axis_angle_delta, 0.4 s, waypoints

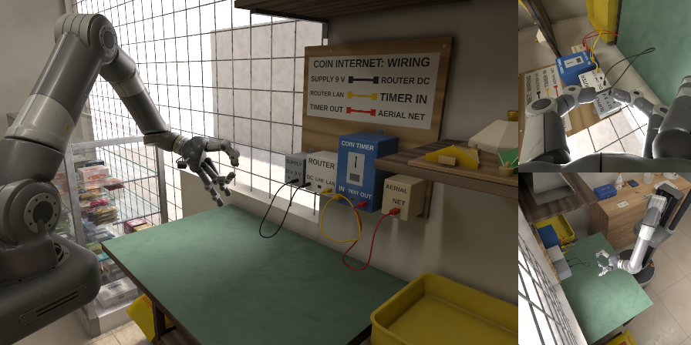R 648 -27 1093, 33 -87 -36, 14 42 -90, 25, tips 0 -25 157, 30 125 157, 0 23 160, -30 124 157. Camera -170 -693 1384, 79 55 -27, 58 -82 0

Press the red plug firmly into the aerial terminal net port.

position: -1.6 -4.2 0.0; rotation: 0.75 -0.53 -0.39 19.5; gripper: 0.3; thumb: 0.0 1.0 -0.4; index: 0.0 -0.5 0.5; middle: 0.0 -1.7 -0.8; ring: 0.0 -0.6 0.5
